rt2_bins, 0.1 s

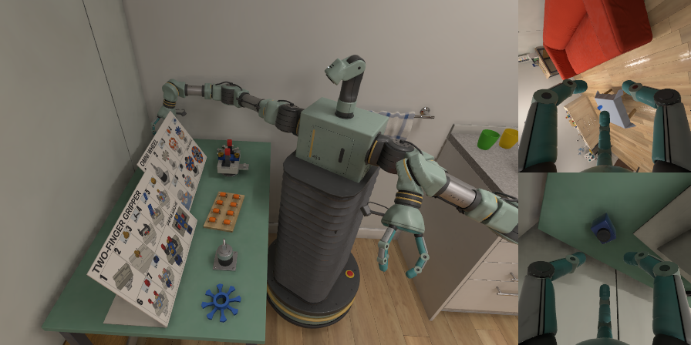R 219 -846 911, 32 -16 -94, 72 68 13, 64, tips 0 -40 147, 35 20 146, -34 20 146. L 458 341 1100, 68 20 -70, -55 -50 -67, 59, tips 0 38 146, 32 -19 147, -32 -19 147. Base. Camera 990 316 1711, -64 -45 -62, -60 80 3

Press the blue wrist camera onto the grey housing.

0 124 130 121 131 133 127 141 128 128 128 128 128 128 128 128 128 128 128 128 128 128 128 148 128 128 128 128 128 128 128 128 128 128 128 128
